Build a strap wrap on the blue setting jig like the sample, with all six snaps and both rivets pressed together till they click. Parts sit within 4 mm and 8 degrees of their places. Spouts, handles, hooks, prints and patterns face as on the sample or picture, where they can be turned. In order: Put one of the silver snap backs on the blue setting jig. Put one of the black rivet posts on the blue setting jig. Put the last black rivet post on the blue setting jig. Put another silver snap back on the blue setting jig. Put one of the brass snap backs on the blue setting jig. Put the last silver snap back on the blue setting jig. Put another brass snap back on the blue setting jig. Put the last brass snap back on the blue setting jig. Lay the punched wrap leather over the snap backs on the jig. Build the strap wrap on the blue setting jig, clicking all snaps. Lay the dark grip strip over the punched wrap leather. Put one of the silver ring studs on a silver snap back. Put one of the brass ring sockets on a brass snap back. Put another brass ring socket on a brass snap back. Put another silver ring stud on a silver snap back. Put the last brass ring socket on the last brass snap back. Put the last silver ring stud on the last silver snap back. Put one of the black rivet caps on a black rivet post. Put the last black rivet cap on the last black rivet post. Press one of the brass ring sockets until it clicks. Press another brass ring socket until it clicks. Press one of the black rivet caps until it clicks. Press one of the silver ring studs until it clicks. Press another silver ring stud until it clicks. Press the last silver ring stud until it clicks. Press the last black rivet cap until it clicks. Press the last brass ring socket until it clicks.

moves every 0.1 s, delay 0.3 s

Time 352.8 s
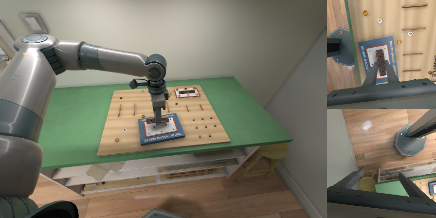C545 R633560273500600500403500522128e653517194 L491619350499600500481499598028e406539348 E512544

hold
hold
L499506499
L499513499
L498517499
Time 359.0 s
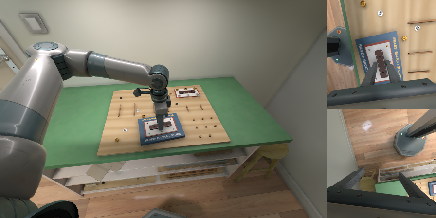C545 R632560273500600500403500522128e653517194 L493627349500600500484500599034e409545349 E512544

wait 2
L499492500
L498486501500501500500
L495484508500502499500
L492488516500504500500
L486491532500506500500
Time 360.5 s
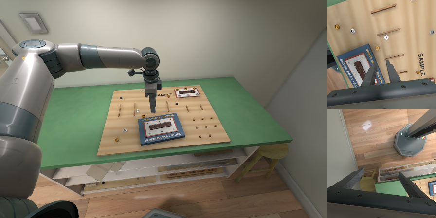C545 R633560273500600500403500522128e653517194 L483621375500600499502501600034e403543347 E512544

L476499559501512500500e518505506
L476501559502512500500e522505507
L476502558502511500500e530506510
L477506555502511500500e534509510
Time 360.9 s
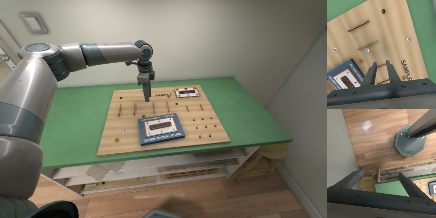C545 R633560273500600500403500522128e653517194 L474621396500600498517502598034e405546348 E512544

L480509549501510500500
L485514536501508501500
L490516523502505501500
L494511512
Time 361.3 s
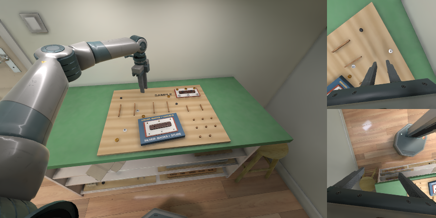C545 R633559273500600500402500522128e653517194 L466622417501600498531501595034e414548350 E512544

L497505504
hold
hold
L499499499500500500500
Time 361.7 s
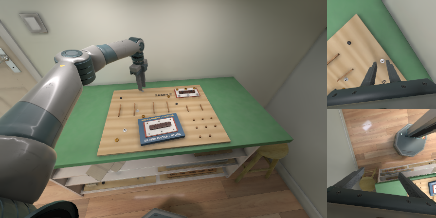C545 R632560273500600500402500522128e653517194 L462627427500600499538501592034e423552352 E512544

L499499500
hold
hold
L500507499501500500490
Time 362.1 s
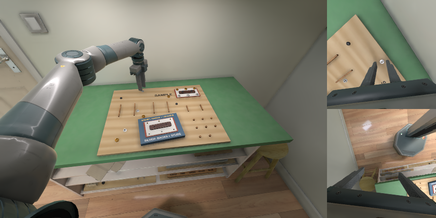C545 R633560273500600500402500522128e653517194 L462627428500600500538500592034e423553352 E512544

L501514499
L500516499
L500512499
L499506499
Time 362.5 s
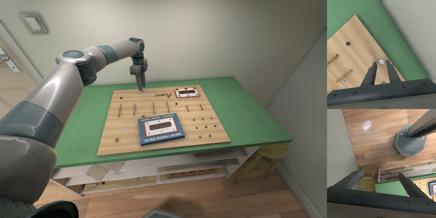C545 R633560273500600500403500522128e653517194 L462628428500600500538500592026e424553352 E512544

hold
hold
hold
L499499499500500500476
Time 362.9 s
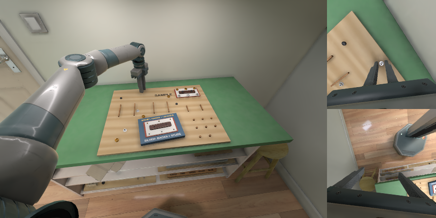C545 R633560273500600500403500522128e653517194 L462633428500600500538500592024e424556352 E512544

hold
hold
hold
L499496499
L499489499
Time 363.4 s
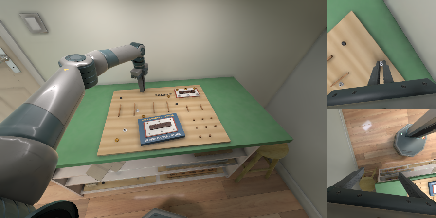C545 R633560273500600500402500522128e653517194 L462633428500600500538500592010e424556352 E512544

L501477495
L505463488500502500500
L513458475500505500500e483473496
L520461461500508499500
L526473449499510499500
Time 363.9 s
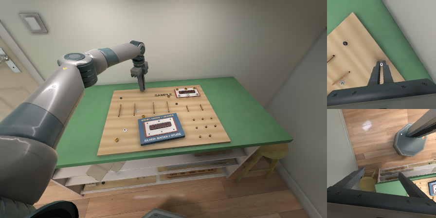C545 R633560273500600500403500522128e653517194 L462630428500600500538500592010e423554352 E512544

L529486444499511500500
L530495443499512500500
L531499443499512500500e491495497
L531500443498512499500e495495498
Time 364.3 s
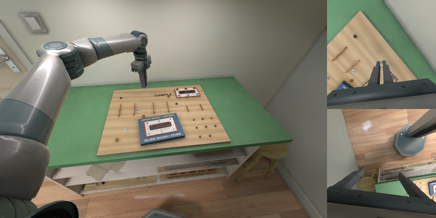C545 R633559273500600500403500522128e653517194 L469616417500600501546499589010e414545350 E512544

L532500442498512499500
L531500442499512500500
L531500443499512500500
L531500443499511500500
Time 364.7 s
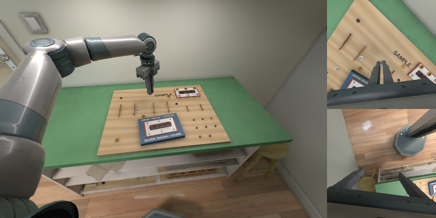C545 R633560273500600500403500522128e653517194 L480615396500600501558499581010e409542349 E512544

L531500443499511499500e516498504
L531500443499512499500e518496504
L531500443499512500500
L530501445499511500500
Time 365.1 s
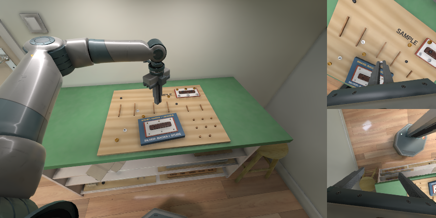C545 R633560273500600500402500522128e653517194 L491615376500600501570500572010e411541349 E512544

L528503449499510500500
L522505459499509499500
L515506470499506499500
L508505482
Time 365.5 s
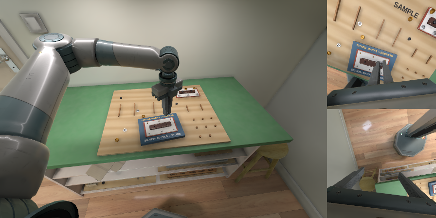C545 R632559273500600500403500522128e653516194 L503615356500600501579500561010e418540351 E512544

L503503491500502500500
L500500497500501500500
hold
L499499500
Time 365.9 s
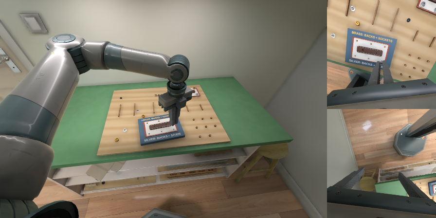C545 R632559273500600500403500522128e653516194 L509617344500600500584500555010e425541352 E512544

hold
hold
L499509500
L499518500
L499523500
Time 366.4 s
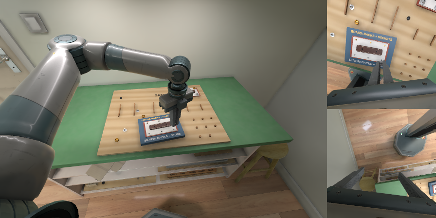C545 R632559273500600500403500522128e653516194 L510618344500600500584500554010e425541352 E512544

L499519500e503509501
L499513499
L499508499
hold
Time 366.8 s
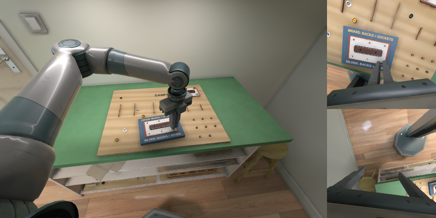C545 R632559273500600500403500522128e653516194 L510624344500600500584500554010e426544352 E512544

hold
hold
hold
L499500499500500500518
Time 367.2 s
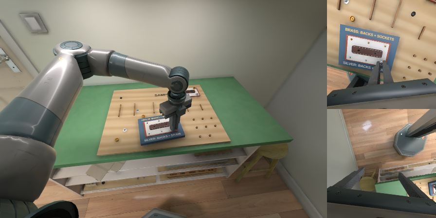C545 R632559273500600500403500522128e653516194 L510626344500600500584500554010e426546353 E512544

hold
hold
hold
L499495499
L499488500
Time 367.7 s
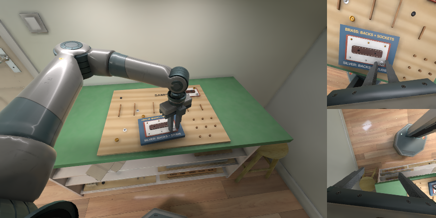C545 R632559273500600500403500522128e653516194 L510627344500600500584500554028e426546353 E512544

L499485504500501500500
L498486511500503500500
L497490525500507500500
L496492540500510500500
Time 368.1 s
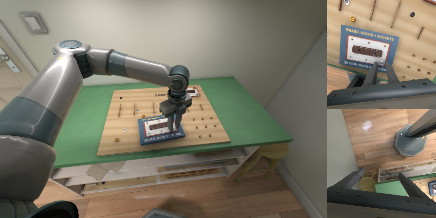C545 R632559273500600500403500522128e653516194 L510624344500600500584500554028e426545352 E512544

L496494552500513500500
L495497557500514499500e500501500
L495498559501515499500e504504501
L495499559501515500500e510505502
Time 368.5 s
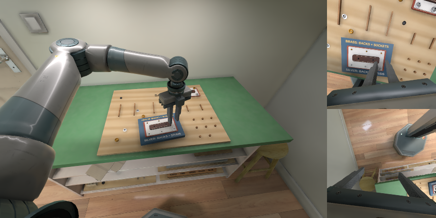C545 R632559273500600500403500522128e653516194 L509621354500600499589500546028e425544352 E512544

L495499559501516500500e513505502
L495500559501515500500
L496500560501515500500
L496501560502515500500
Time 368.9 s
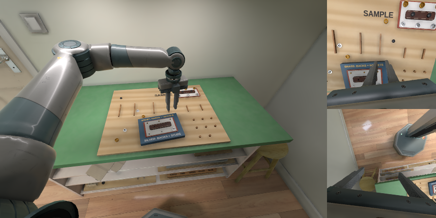C545 R632560273500600500402500522128e653517194 L508621375500600499596500529028e426545352 E512544

L496504557502515500500
L495508552502514500500
L496512543501511499500
L498515531501508500500
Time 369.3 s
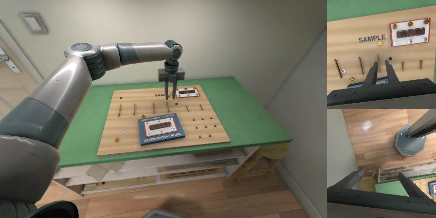C545 R632560273500600500403500522128e653517194 L507621397500600499599500510028e433547353 E512544

L498515518501505500500
L499509508
hold
hold
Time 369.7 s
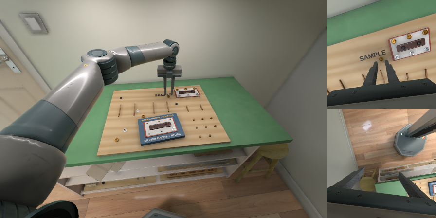C545 R632560273500600500403500522128e653517194 L506626411500600498600500497028e443552353 E512544

hold
hold
L499507499e504501500
L500514499
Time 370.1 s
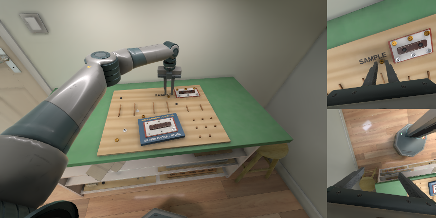C545 R632560273500600500402500522128e653517194 L506628413500600499600500495028e445554353 E512544

L500515499
L499511499
L499505499
hold
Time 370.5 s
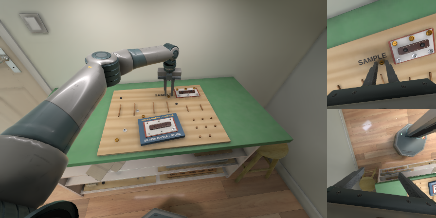C545 R632560273500600500403500522128e653517194 L506631413500600499600500496028e445554353 E512544

hold
L499499499
hold
L499499499501500500472
hold
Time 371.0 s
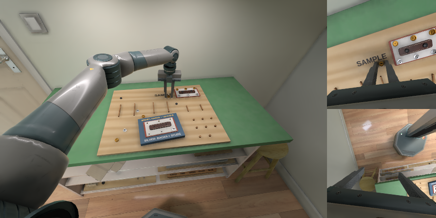C545 R632560273500600500403500522128e653517194 L506633413500600500600500496028e446556353 E512544

hold
hold
L499498499
L499491499
L499482498
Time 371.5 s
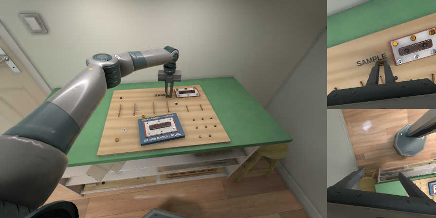C545 R632560273500600500403500522128e653517194 L506633413500600500600500496016e445556353 E512544

L499469492
L498461483500499500500
L498461469
L499468456499498500500e473480499
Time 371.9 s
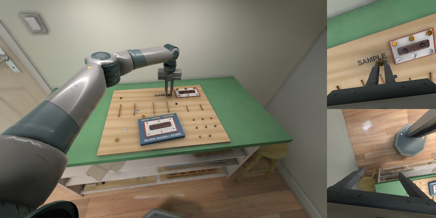C545 R632560273500600500403500522128e653517194 L506629413500600500600500496016e445554353 E512544

L499481448499498500500e471485498
L499491444498497500500e473488497
L499498444498497500500
L500499443498497499500
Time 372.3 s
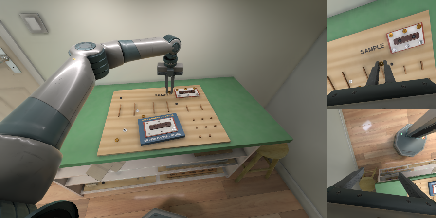C545 R632560273500600500402500522128e653517194 L506617401500600501600500497016e436547353 E512544

L500500443499497500500
L499500444
L499502448499498500500e490497498
L500503454499498500500
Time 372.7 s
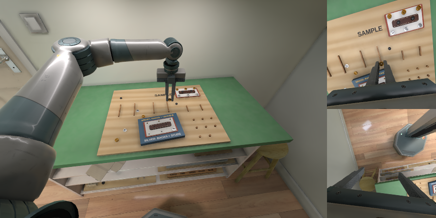C545 R632560273500600500403500522128e653517194 L506615382500600501600500501016e427543352 E512544

L500505465499498500500
L499505475
L499504487
hold
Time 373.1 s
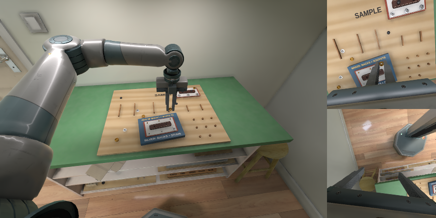C545 R632559273500600500403500522128e653516194 L506616364500600501600500503016e422541352 E512544

hold
hold
L499509499
L499518500
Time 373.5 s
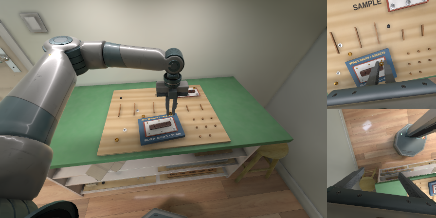C545 R632559273500600500403500522128e653516194 L506617360500600500600500504016e422542351 E512544

L499523500
L499519500
L499514499
L499508499
hold
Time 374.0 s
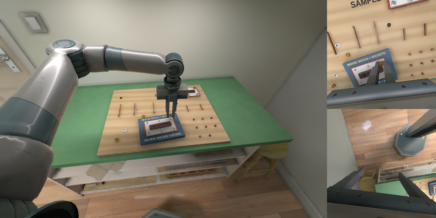C545 R632559273500600500403500522128e653516194 L506622360500600500600500504016e422545352 E512544

hold
hold
L499499500500500499512
hold
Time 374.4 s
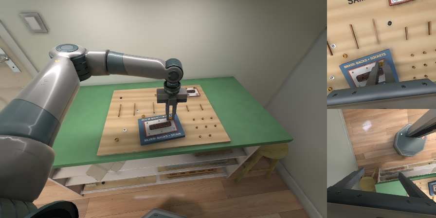C545 R632559273500600500403500522128e653516194 L506626360500600500600500504016e422548352 E512544

hold
hold
L499498499
L499493499
